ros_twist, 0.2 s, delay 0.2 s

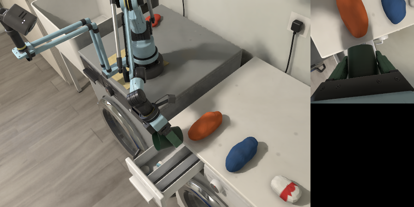R 398 -193 903, 43 24 -87, 90 -17 39, 73. Camera 876 -525 1785, -55 34 -76, 63 77 -12

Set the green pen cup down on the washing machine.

twist: {linear: {x: 0.070, y: 0.134, z: 0.146}, angular: {x: -0.90, y: -0.11, z: 0.18}}
gripper: {position: 0.063}
